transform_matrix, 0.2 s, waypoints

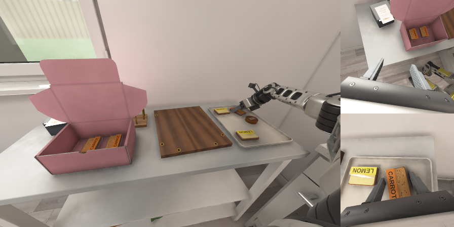R 489 -687 875, 62 -1 -78, -2 -100 0, 63. L 453 354 1112, 36 -35 -87, -70 -72 0, 70. Base. Head -26 32. Camera 120 -39 1227, 76 -37 -53, -44 -90 0
right matrix: 0.781 -0.018 0.624 0.489 -0.016 -1.000 -0.009 -0.687 0.624 -0.003 -0.781 0.875; gripper: 0.063
left matrix: 0.623 -0.697 0.356 0.453 -0.603 -0.717 -0.349 0.354 0.498 0.003 -0.867 1.112; gripper: 0.070
base: 0.000 0.000 0.000
head: -0.453 0.559

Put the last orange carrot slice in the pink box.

right matrix: 0.781 -0.018 0.624 0.489 -0.015 -1.000 -0.010 -0.687 0.624 -0.002 -0.781 0.873; gripper: 0.062
left matrix: 0.623 -0.697 0.355 0.453 -0.603 -0.717 -0.349 0.354 0.498 0.003 -0.867 1.112
